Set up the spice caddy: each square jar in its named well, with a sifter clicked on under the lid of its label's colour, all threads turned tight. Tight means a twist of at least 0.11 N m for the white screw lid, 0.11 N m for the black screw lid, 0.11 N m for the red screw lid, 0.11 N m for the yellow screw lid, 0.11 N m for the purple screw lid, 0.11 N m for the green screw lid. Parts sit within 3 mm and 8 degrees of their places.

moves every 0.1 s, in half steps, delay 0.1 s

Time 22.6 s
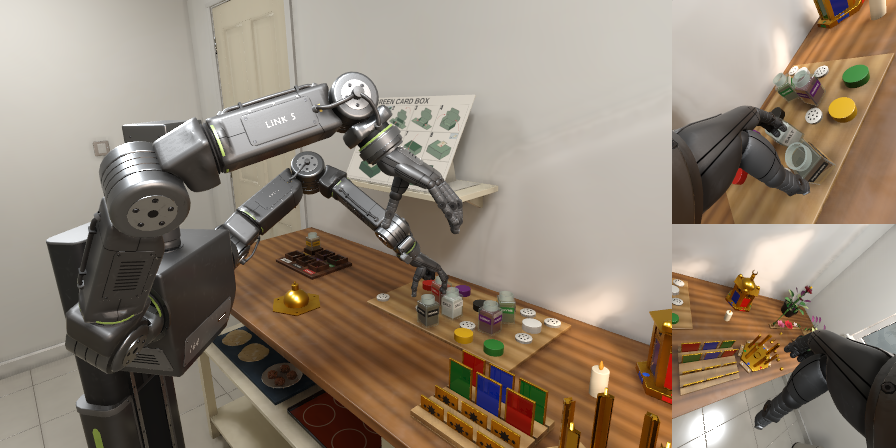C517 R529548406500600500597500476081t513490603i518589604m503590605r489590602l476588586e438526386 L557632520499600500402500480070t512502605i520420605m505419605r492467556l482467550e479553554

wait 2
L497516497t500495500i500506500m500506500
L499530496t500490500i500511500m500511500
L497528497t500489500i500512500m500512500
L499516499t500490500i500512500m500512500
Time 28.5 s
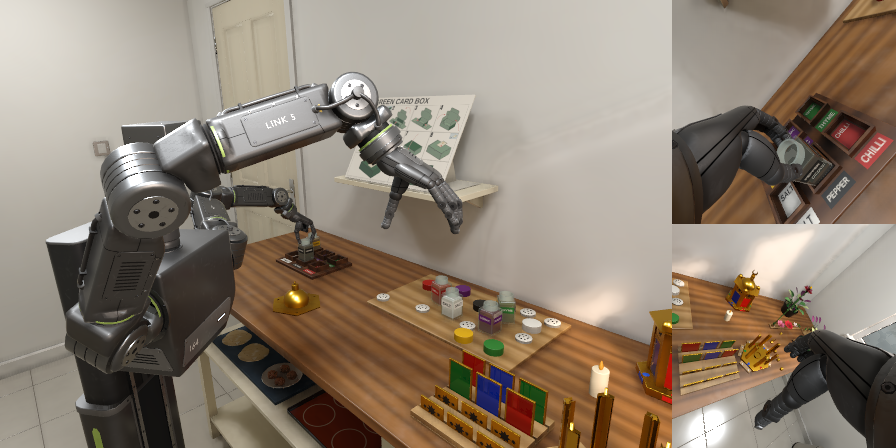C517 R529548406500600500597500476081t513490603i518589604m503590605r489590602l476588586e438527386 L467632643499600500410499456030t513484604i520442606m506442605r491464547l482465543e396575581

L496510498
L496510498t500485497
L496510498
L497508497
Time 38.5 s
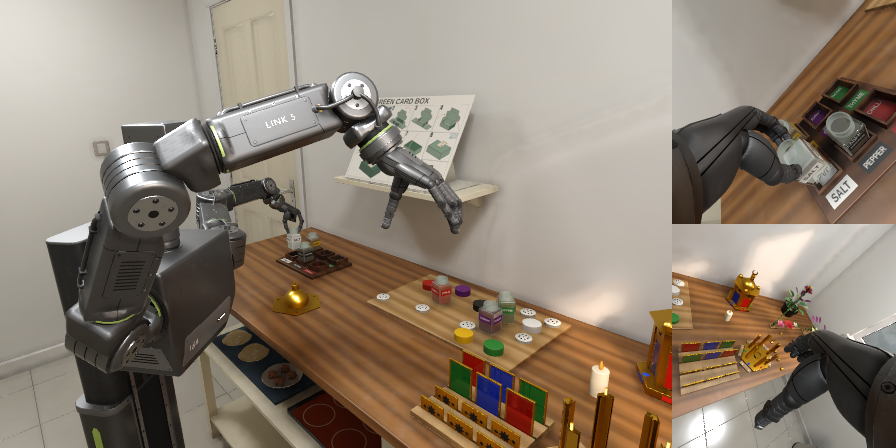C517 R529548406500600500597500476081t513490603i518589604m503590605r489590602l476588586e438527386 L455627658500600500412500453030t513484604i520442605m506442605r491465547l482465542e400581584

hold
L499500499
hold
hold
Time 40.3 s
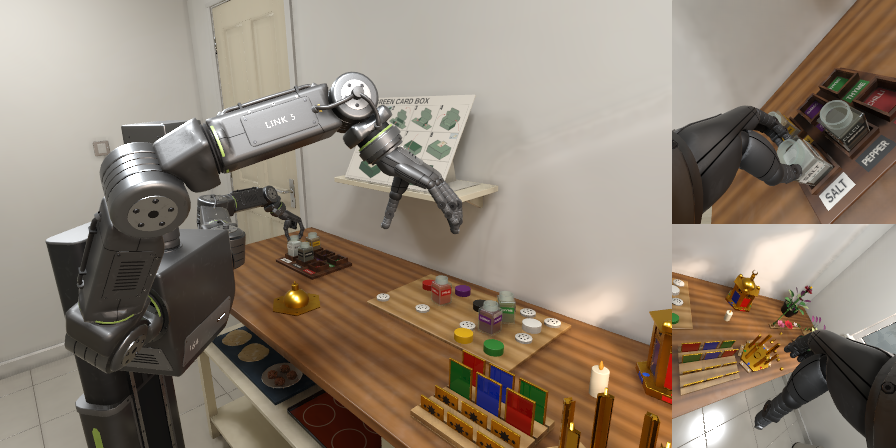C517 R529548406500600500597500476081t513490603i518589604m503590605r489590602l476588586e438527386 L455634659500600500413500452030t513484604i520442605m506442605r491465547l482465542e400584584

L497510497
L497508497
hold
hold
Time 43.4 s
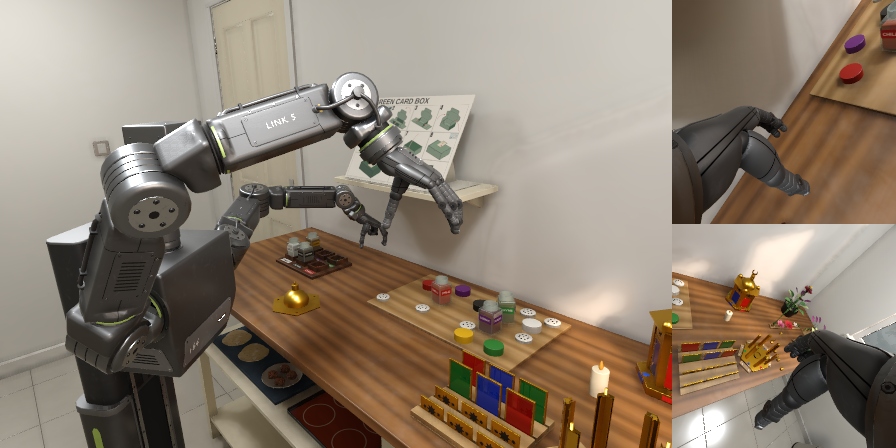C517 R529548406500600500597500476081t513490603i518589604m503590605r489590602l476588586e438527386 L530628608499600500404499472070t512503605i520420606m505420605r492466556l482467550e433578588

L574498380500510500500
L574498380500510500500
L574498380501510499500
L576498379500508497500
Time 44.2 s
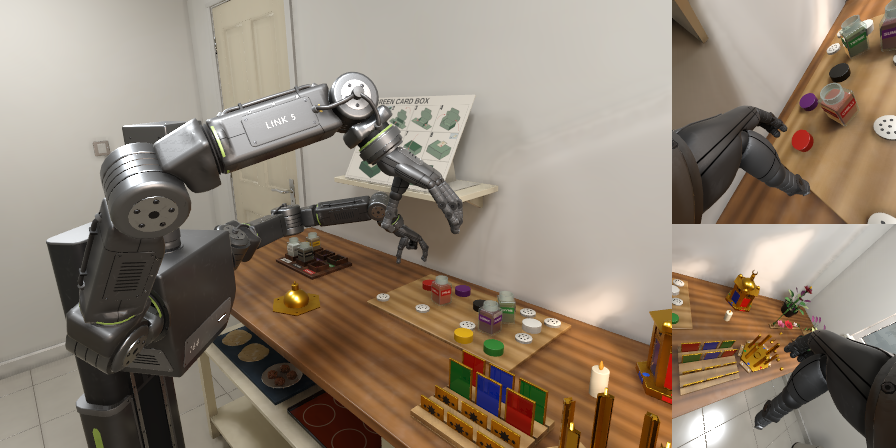C517 R529548406500600500597500476081t513490603i518589604m503590605r489590602l476588586e438527386 L557628570500600500401500483070t512503605i520420606m505420605r492466556l482467550e458594582

L581502396501510499500
L569508416
L554514435500506497500
L535516459
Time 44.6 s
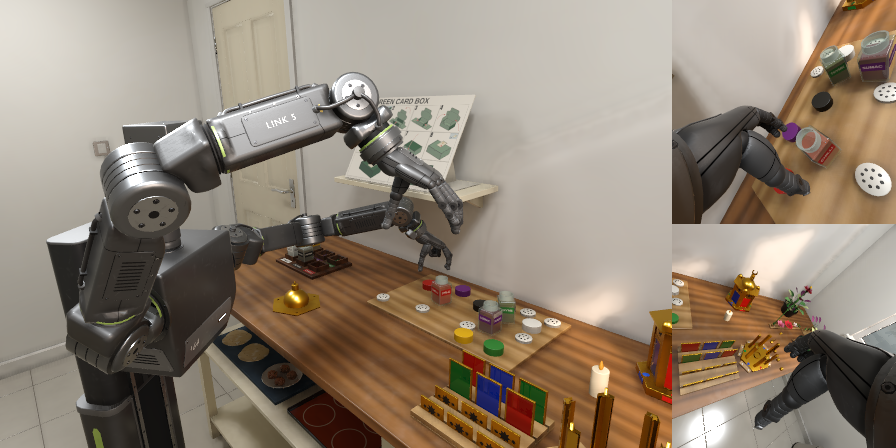C517 R529548406500600500597500476081t513490603i518589604m503590605r489590602l476588586e438527386 L570629554499600500401499488070t512502605i520420606m505420605r492466556l482467550e474601571

L521514475
L507508487500502500500
hold
hold
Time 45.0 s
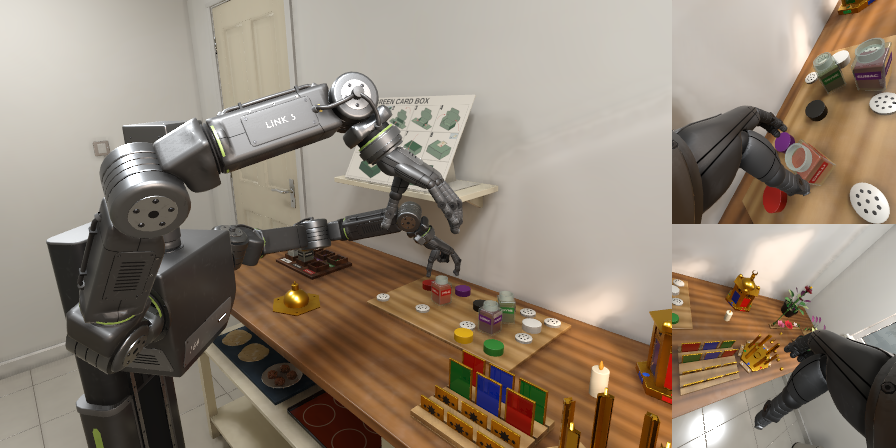C517 R529548406500600500597500476081t513490603i518589604m503590605r489590602l476588586e438527386 L574631550500600500401500489070t512502605i520420606m505420605r492466556l482467550e479602567

L499498499
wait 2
L497516500t500496500i500505500m500506500
L497532500t500490500i500510500m500511500
L496532501t500490500i500511500m500512500
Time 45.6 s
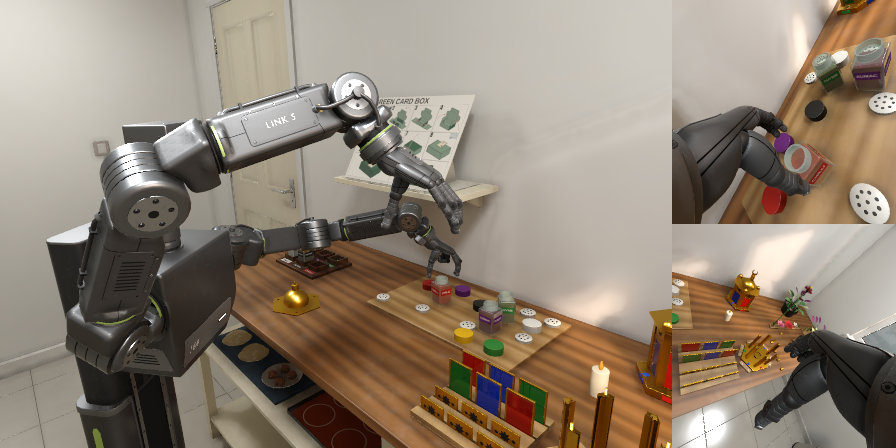C517 R529548406500600500597500476081t513490603i518589604m503590605r489590602l476588586e438527386 L574632550500600500401500490068t512502605i520421606m505421605r492466556l482467550e479603567

Lt500490500i500511500m500512500
L496504498t500490500i500511500m500512500
Lt500490500i500510500m500505500
L497496497t500490500i500506500m500505500
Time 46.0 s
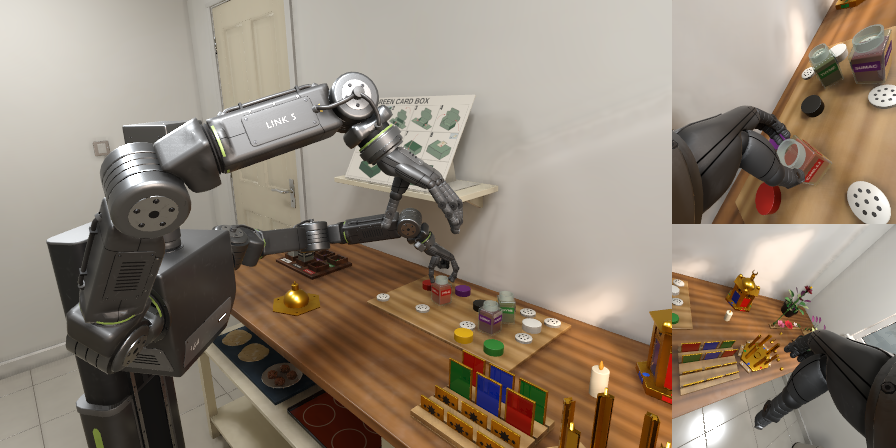C517 R529548406500600500597500476081t513490603i518589604m503590605r489590602l476588586e438527386 L574636550500600500401500490041t512489605i520435606m505437605r492466556l482467550e479604567

Lt501499499i500502499m500502499
L499496499t501494499i499505499m500504499r500500498l501500498
L497492497t502488497i499508498m500506498
L492480500t501487497m500506498r500500497l501500498
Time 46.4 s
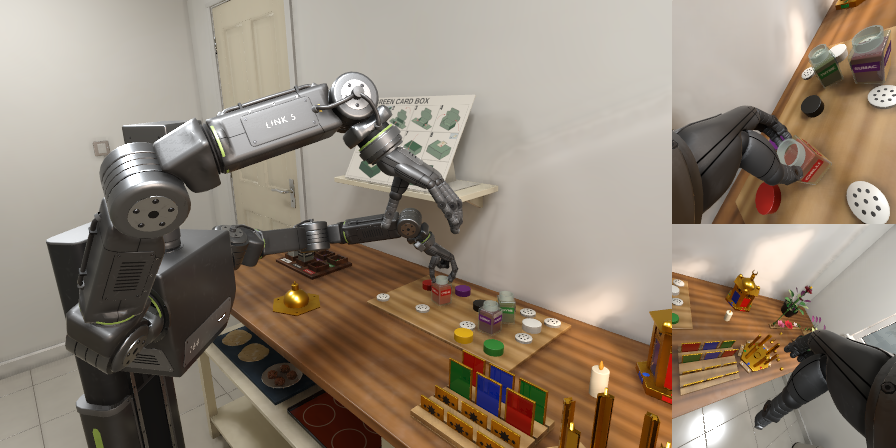C517 R529548406500600500597500476081t513490603i518589604m503590605r489590602l476588586e438527386 L574636550500600500401500489034t512487605i520439605m505441605r492466555l482467550e479604567

L480468499500498500500t501485497i499510498m500508498l500500498
L456464503m500508498r500500498
L429466509500496500500r500500498l500500498
L402474518500494500500t501485497r500500498
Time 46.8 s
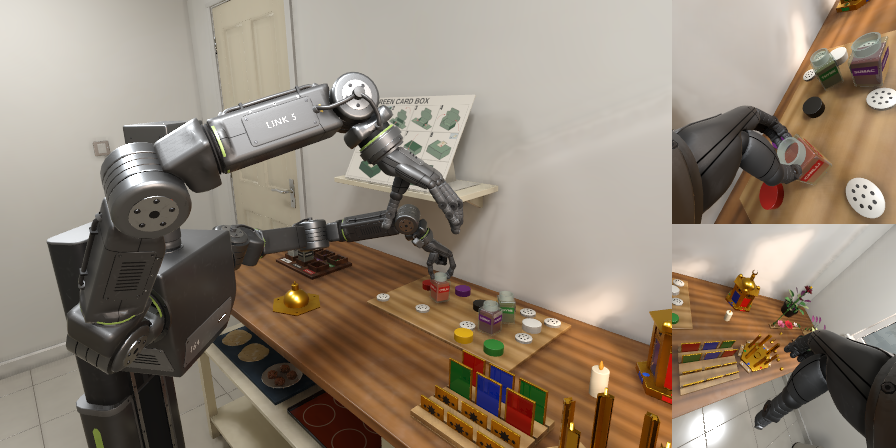C517 R529548406500600500597500476081t513490603i518589604m503590605r489590602l476588586e438527386 L572633550500600500401500489030t512485604i520441605m505443605r492467552l482467547e477603569

L380482528500492500500m500506498r500500498l501499498
L372490539500492500500
L370492549500492500500r500500498l500499498
L375492560499492501500
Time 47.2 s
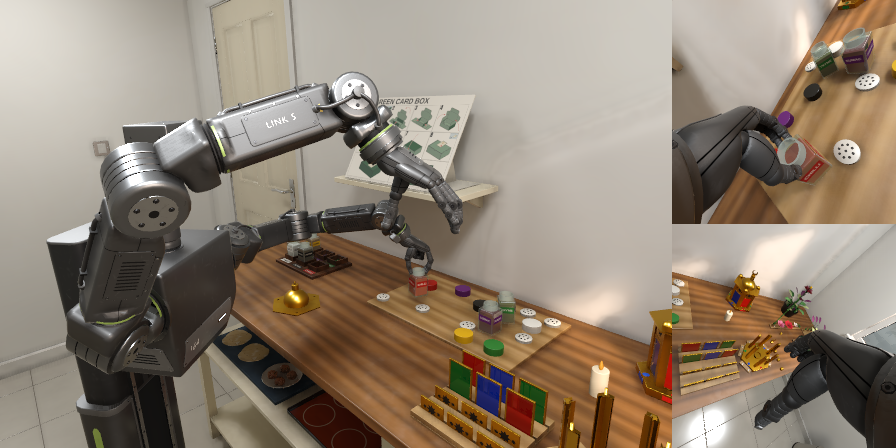C517 R529548406500600500597500476081t513490603i518589604m503590605r489590602l476588586e438527386 L554630554501600500401501485030t512485604i520441605m505443605r492467550l482466545e462597580

L379492570500492503500
L386492580500492503500t502485497r500499499l500499499e379410521
L393492588500492503500e382422509
L398492593499492501500e385436501
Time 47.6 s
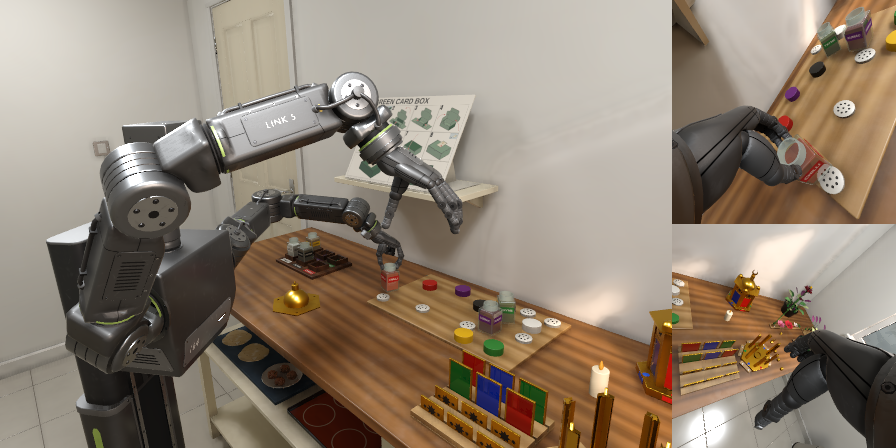C517 R529548406500600500597500476081t513490603i518589604m503590605r489590602l476588586e438527386 L535629565500600501402501481030t512485604i520441605m505443605r492466549l482465544e441581587

L401494599499492501500e394442493
L407494605500490500500r500499499e403452487
L411492606500490500500
L414492607500490500500
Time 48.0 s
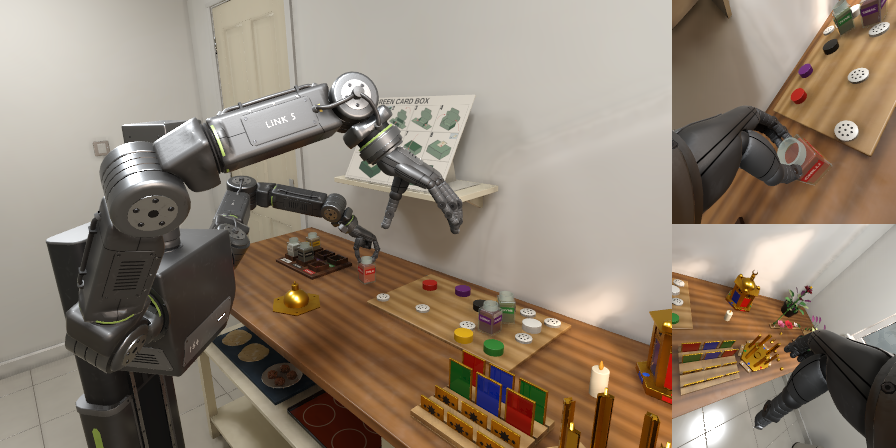C517 R529548406500600500597500476081t513490603i518589604m503590605r489590602l476588586e438526386 L518628581500600500403500476030t513485604i520441605m505443605r492466548l482465543e422571586

L415492608500492500500
L415492608501492501500
L416492609501492501500t501485497r499499499
L415492608500492500500
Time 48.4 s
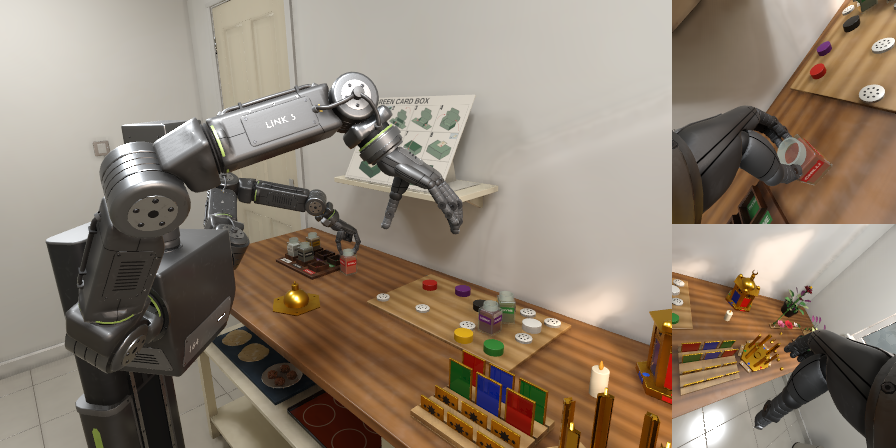C517 R529548406500600500597500476081t513490603i518589604m503590605r489590602l476588586e438527386 L504628599500600500404500471030t513485604i520441605m505443605r492465547l482465543e409567583

L414492604500492500500
L412492597500492500500
L415494588501492501500
L427500572
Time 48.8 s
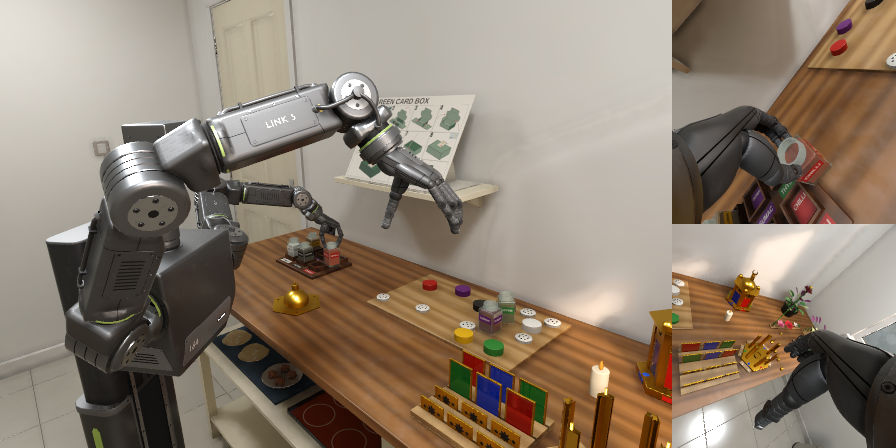C517 R529548406500600500597500476081t513490603i518589604m503590605r489590602l476588586e438527386 L490627616500600499406500467030t512485604i520441605m505443605r491464547l482465543e400570581

L442506552501494501500
L461512531
L477512516
L489510505
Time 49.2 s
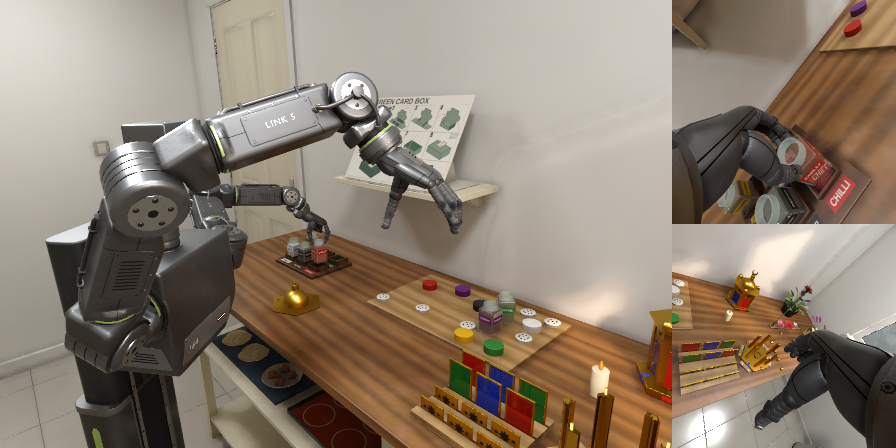C517 R529548406500600500597500476081t513490603i518589604m503590605r489590602l476588586e438527386 L480628627500600500407500464030t512485604i520441605m505443605r491464547l482465543e396573580

hold
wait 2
L499496499
L499496499500496500500
L500498500500492500500
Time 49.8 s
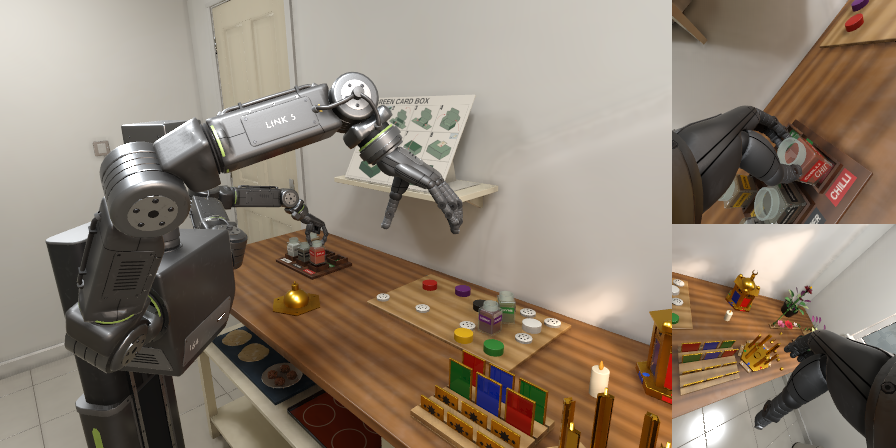C517 R529548406500600500597500476081t513490603i518589604m503590605r489590602l476588586e438527386 L479629628500600500407500463030t512485604i520441605m505443605r491464547l482465543e395574580

L500498500500488500500
L500498500500488500500
L499498499500490500500
L497500500501492499500
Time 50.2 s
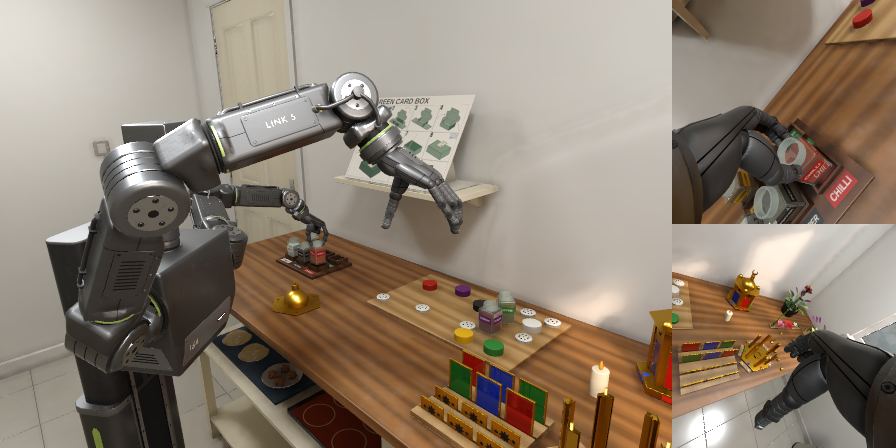C517 R529548406500600500597500476081t513490603i518589604m503590605r489590602l476588586e438527386 L479630628499600500409499458030t512485604i520441605m505443605r491464547l482465543e396572580

L497502500
L496504498
L497506497
L497508497
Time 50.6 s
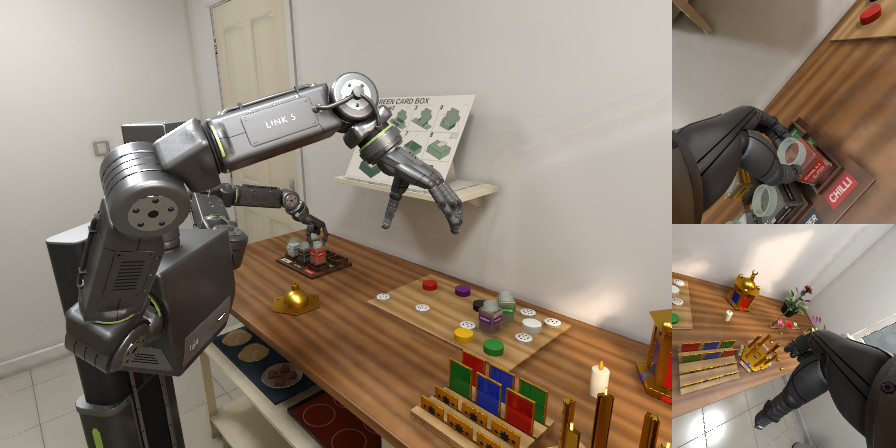C517 R529548406500600500597500476081t513490603i518589604m503590605r489590602l476588586e438527386 L479630628500600500411500455030t512485604i520441605m505443605r491464547l482465543e396571580

L499510499
L499510499
L497510500
L496510498
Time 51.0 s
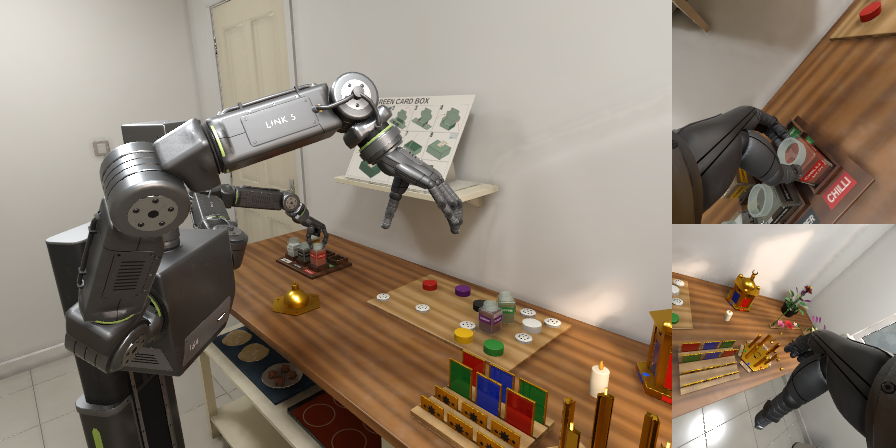C517 R529548406500600500597500476081t513490603i518589604m503590605r489590602l476588586e438527386 L479632628500600500411500455030t512485604i520441605m505443605r491464547l482465543e396572580

L494510500
L494510500
L494510500
L496508498
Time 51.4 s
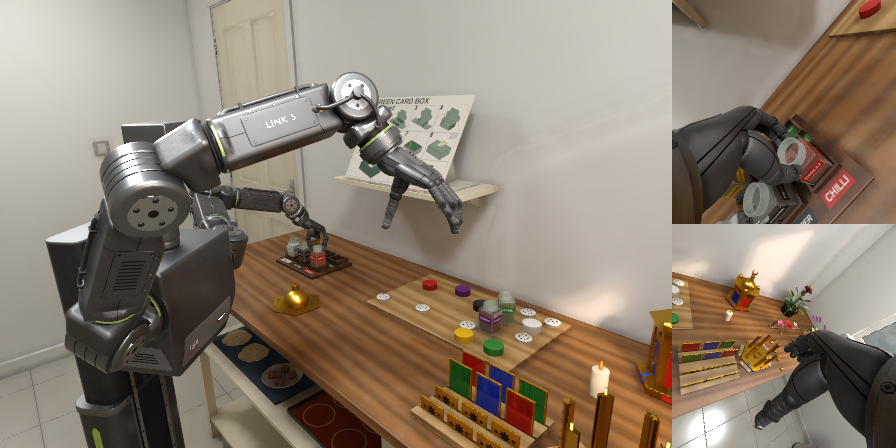C517 R529548406500600500597500476081t513490603i518589604m503590605r489590602l476588586e438527386 L479634628500600500411500455030t512485604i520441605m505443605r491464547l482465543e396573580

L496506498
hold
hold
hold
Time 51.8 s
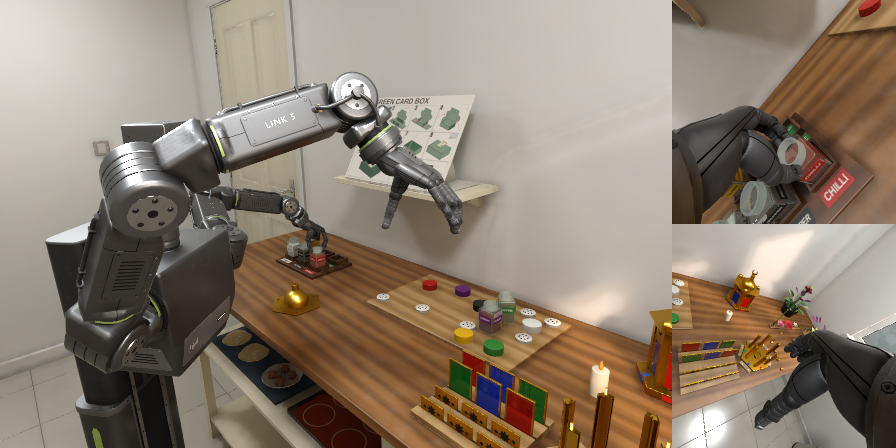C517 R529548406500600500597500476081t513490603i518589604m503590605r489590602l476588586e438527386 L479636628500600500411500455030t512485604i520441605m505443605r491464547l482465543e396573581

L499500499499500501500t501489498i499506499m500505499
L499498499t500496500i500502500m500502500
Lt500501500i500499500m500499500
L499494499t500501500i500498500m500498500
L500480497t500501500i500497500m500498500
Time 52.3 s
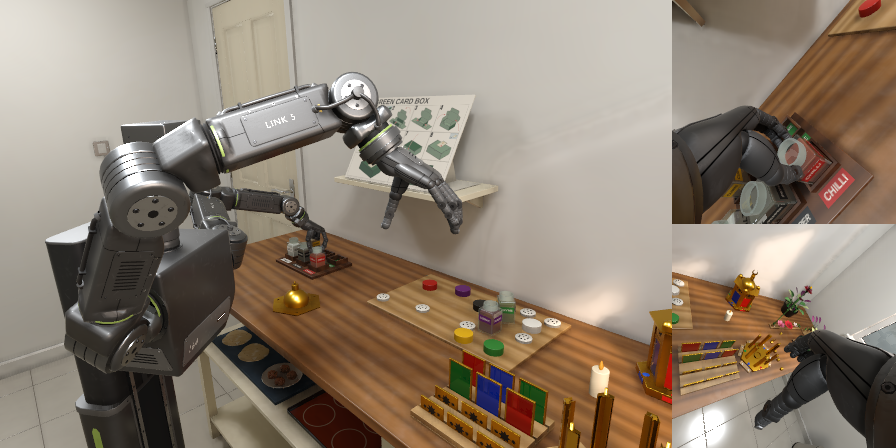C517 R529548406500600500597500476081t513490603i518589604m503590605r489590602l476588586e438527386 L479636628500600500411500455032t512486605i520441605m505443605r491464547l482465543e396573581

L507464496500502500500t500502500i500497500m500497500
L527456488500508500500t500505500i500494500m500493500r500501501l500501501
L552460479500516500500t501510500i500489500m500487500l500500502
L582470461500524500500t500514500i500485500m500483500r500500504l500501503
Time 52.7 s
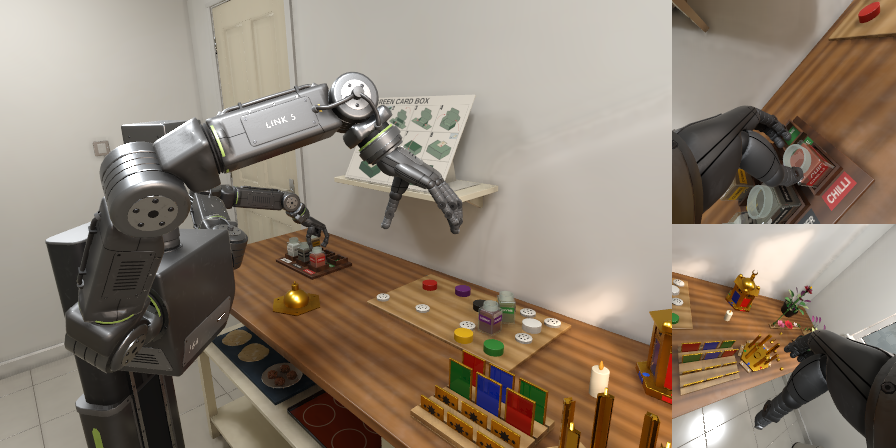C517 R529548406500600500597500476081t513490603i518589604m503590605r489590602l476588586e438527386 L480631628500600500410500456039t512489605i520437605m505439605r491464547l482465543e397572581

L603482446501532499500t500511500i500486500m500485500r500501503l501503504
L611490431501536499500t500506500r500501506l501502504
L610496418501536499500t500501500
L602498407499536499500r500500504l500500502
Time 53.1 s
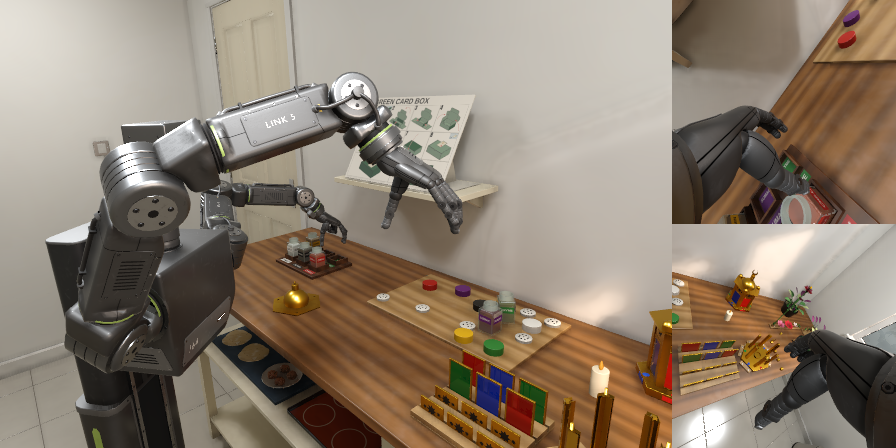C517 R529548406500600500597500476081t513490603i518589604m503590605r489590602l476588586e438527386 L496628621499600500404500471069t512502605i520420605m505421605r491466551l482467547e406574584

L593498398499534499500
L587498391499534499500l500500501
L580498383500532500500
L574498380500530500500
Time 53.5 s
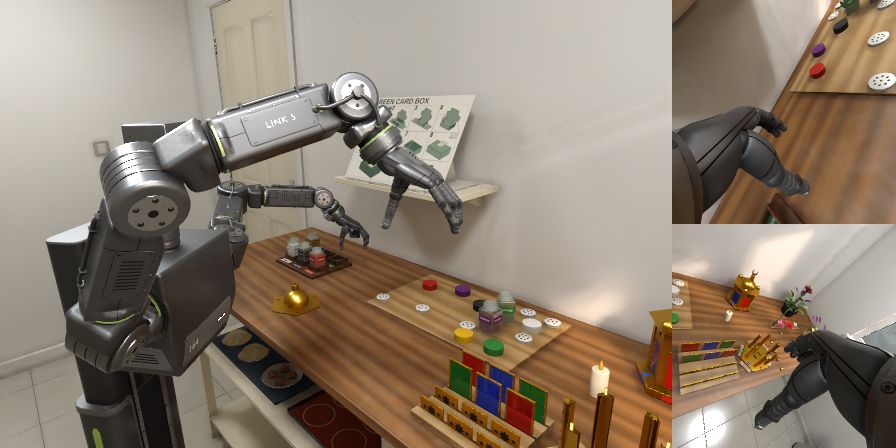C517 R529548406500600500597500476081t513490603i518589604m503590605r489590602l476588586e438527386 L513628605499600500400499491070t512502605i520420605m505419605r491466555l482467549e417576587

L569498377499530499500
L563498374499528499500
L559498373499526499500
L557498371500524497500
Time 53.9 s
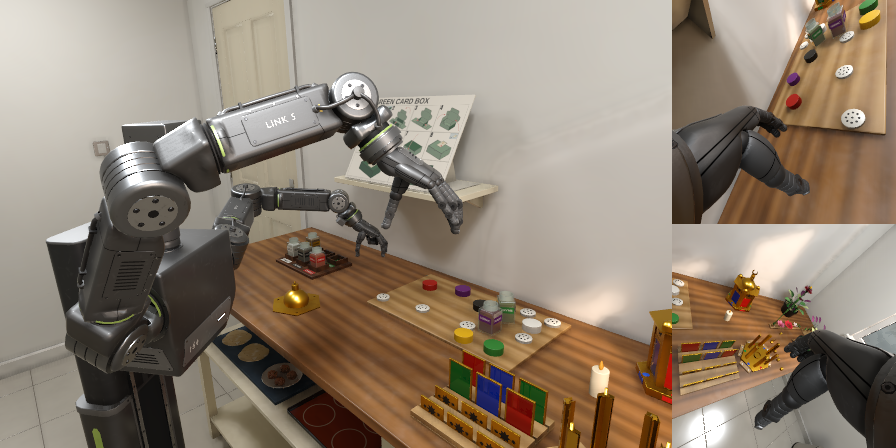C517 R529548406500600500597500476081t513490603i518589604m503590605r489590602l476588586e438527386 L525628585499600500400499509070t512502605i520420605m505419605r491466555l482467550e428579588

L556498373500524497500
L556498370499522499500
L556498373500520500500
L557498371500518500500
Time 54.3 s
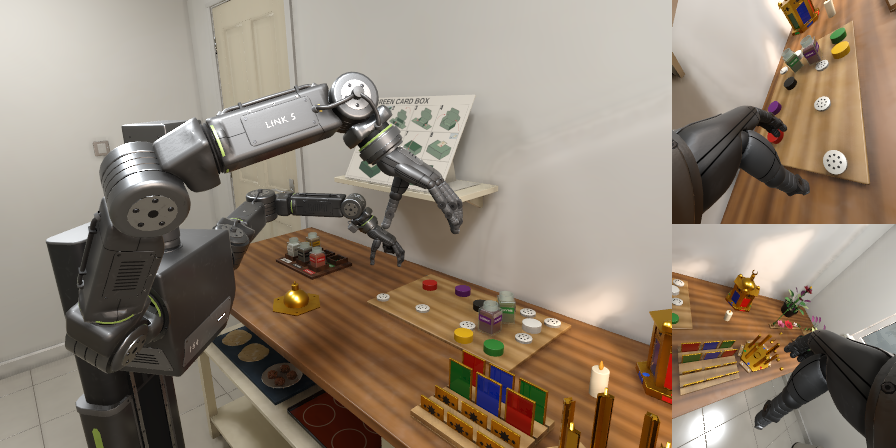C517 R529548406500600500597500476081t513490603i518589604m503590605r489590602l476588586e438526386 L535628564500600500402500522070t512502605i520420605m505419605r491466555l482467550e440584587

L562498373500516500500
L566498375499514499500
L570498379499512499500
L575498382500510497500e611538434
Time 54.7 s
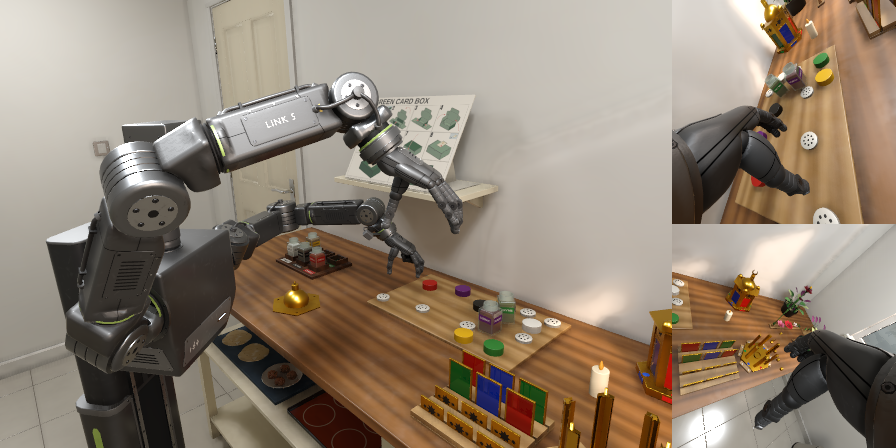C517 R529548406500600500597500476081t513490603i518589604m503590605r489590602l476588586e438526386 L546628543499600500405499532070t512502605i520420605m505419605r491466555l482467550e457593582

L581498388500508497500
L589498394500508497500
L598498402
L607498412501506499500
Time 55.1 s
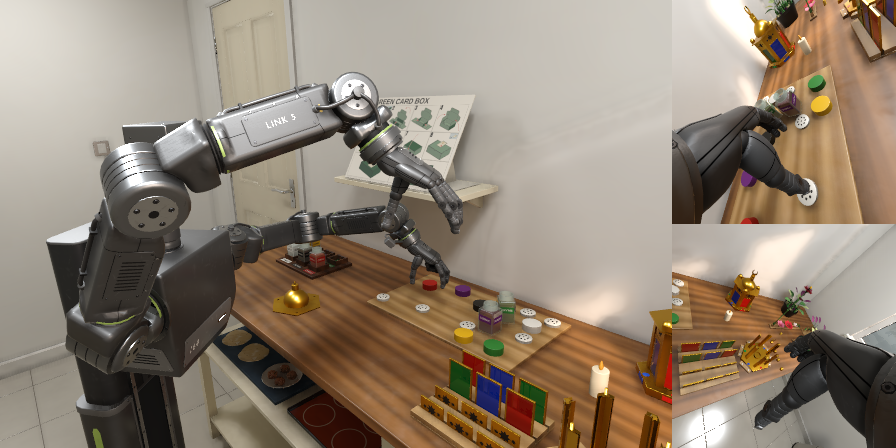C517 R529548406500600500597500476081t513490603i518589604m503590605r489590602l476588586e438527386 L560628525499600500407499537070t512502605i520420605m505419605r491466555l482467550e475599571

L613500421
L616502434501504499500
L613504448
L597508463500502497500
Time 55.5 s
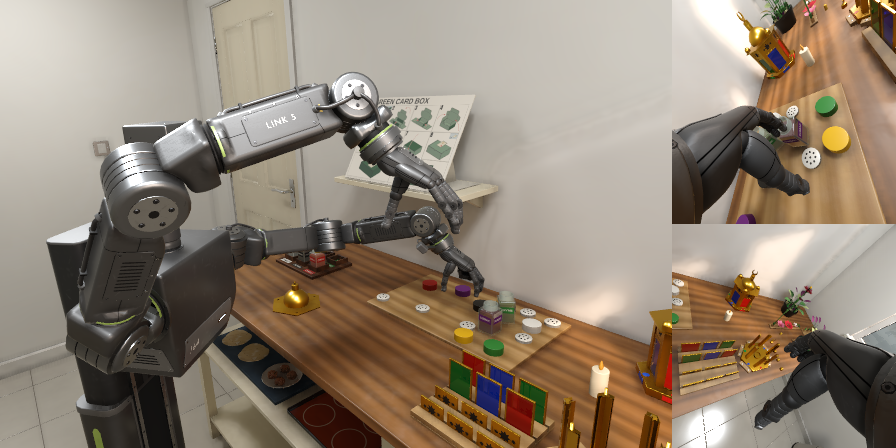C517 R529548406500600500597500476081t513490603i518589604m503590605r489590602l476588586e438527386 L579628511499600500408499539070t512502605i520420605m505419605r491466555l482467550e492600551

L576512475
L548514487
L528514495
hold
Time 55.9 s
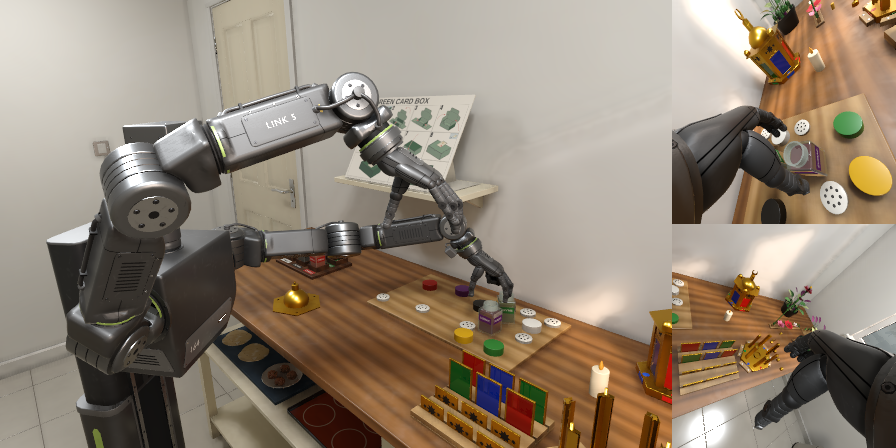C517 R529548405500600500597500476081t513490603i518589604m503590605r489590602l476588586e438527386 L593630506499600499409499541070t512502605i520420605m505419605r491466555l482467550e501596531

L504504502
hold
hold
hold
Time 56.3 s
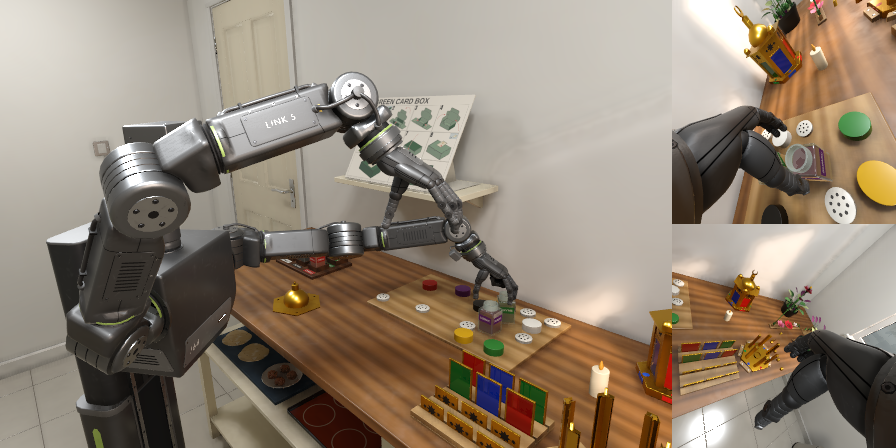C517 R529548406500600500597500476081t513490603i518589604m503590605r489590602l476588586e438527386 L596631506499600500409500540070t512502605i520420605m505419605r491466555l482467550e502595528

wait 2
L494498503
hold
L493498501
hold
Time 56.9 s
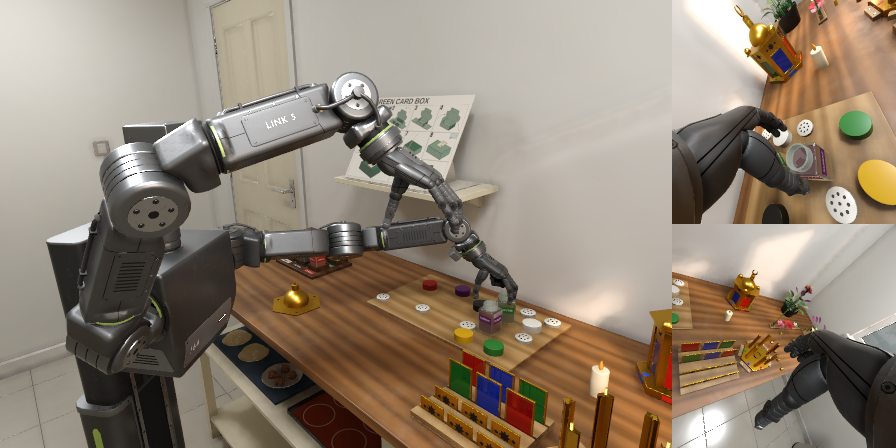C517 R529548406500600500597500476081t513490603i518589604m503590605r489590602l476588586e438527386 L596632506500600500408500540070t512502605i520420605m505419605r491466555l482467550e502595528

hold
hold
L496516498t500498500i500503500m500503500
L494532497t500493500i500508500m500509500
L494532497t500489500i500512500m500512500
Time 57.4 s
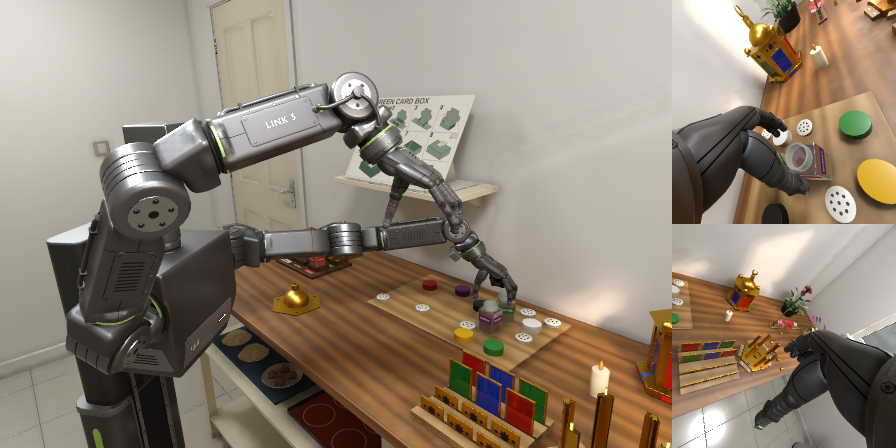C517 R529548406500600500597500476081t513490603i518589604m503590605r489590602l476588586e438527386 L595632506500600500408500540069t512501605i520420605m505420605r491466555l482467550e502596529

Lt500490500i500512500m500512500
Lt500490500i500512500m500512500
Lt500490500i500511500m500511500
L496496498t500490500i500505500m501500500
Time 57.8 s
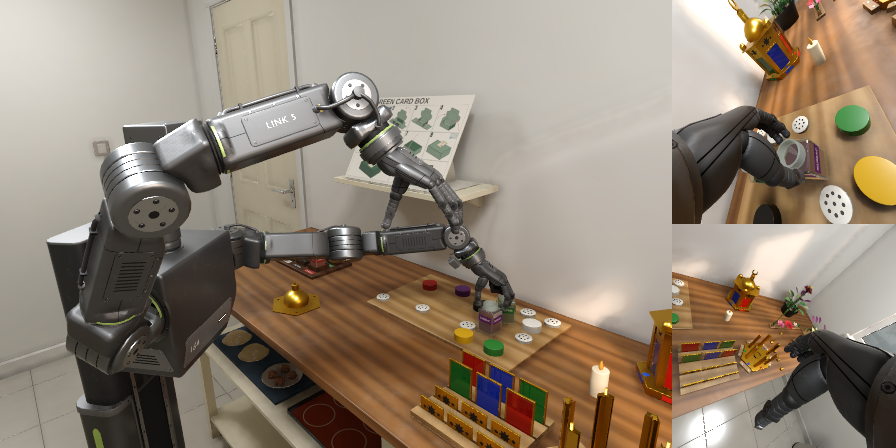C517 R529548406500600500597500476081t513490603i518589604m503590605r489590602l476588586e438527386 L595636506500600500408500540043t512490605i520435605m505433605r491466555l482467550e501598529

Lt500501500i500501500m500502500
L496496498t501496499i500501499m500505498r500500499
L496492498t501491498i499504499m500509497r500500497l501500498
L491480503t501486497i499506498m500509497
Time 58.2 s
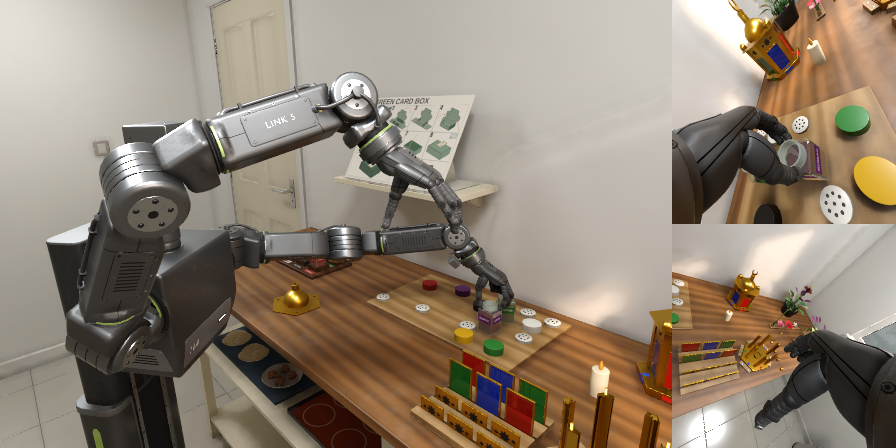C517 R529548406500600500597500476081t513490603i518589604m503590605r489590602l476588586e438527386 L595636506500600500408500540039t512488605i520440605m505434606r491466555l482467550e501598529

L485468514500496500500
L471464533500490500500t501491499i499508499m500504500r500500498l501500498
L453468558500482500500t501493499r500500498e469504593
L437478582500476500500t501491499i499509499m500504500r500500498l500500498
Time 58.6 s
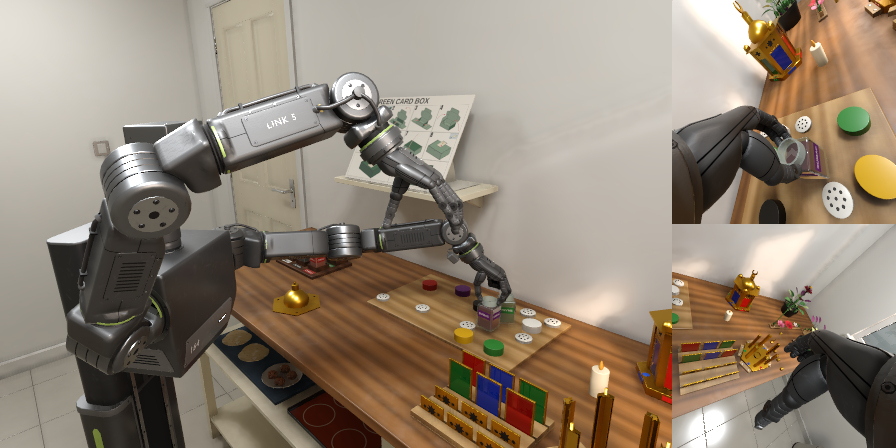C517 R529548405500600500597500476081t513490603i518589604m503590605r489590602l476588586e438527386 L594632508500600500408500538031t513484604i520440605m505441604r491466552l482467547e500598533

L424488600500472500500t501488498r500500498l500500498
L418494608500468500500t501486498i499509498m500504499r500500498
L415494611500466500500r500499498l500499498
L413494612499466501500t501484497i499511497m500506498r500499498
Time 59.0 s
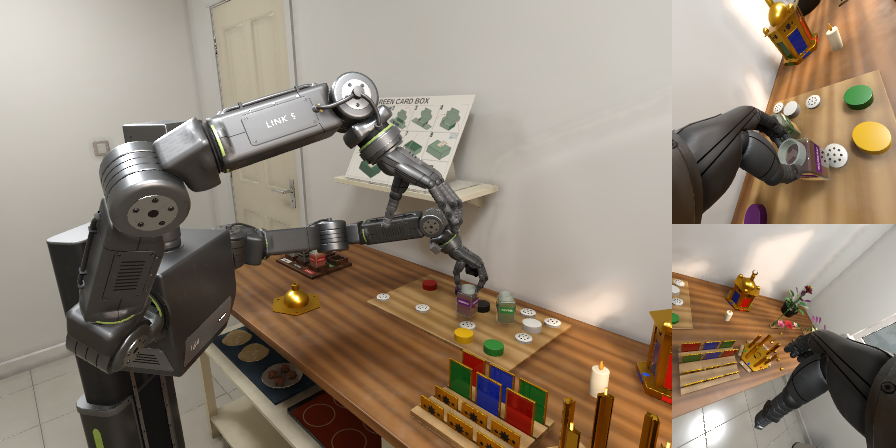C517 R529548406500600500597500476081t513490603i518589604m503590605r489590602l476588586e438526386 L583630523501600500403500524030t513485604i520442606m505442605r492466550l482467545e491600553

L413494612499466501500
L415494614500466503500
L415494614501466501500
L416494612501466501500
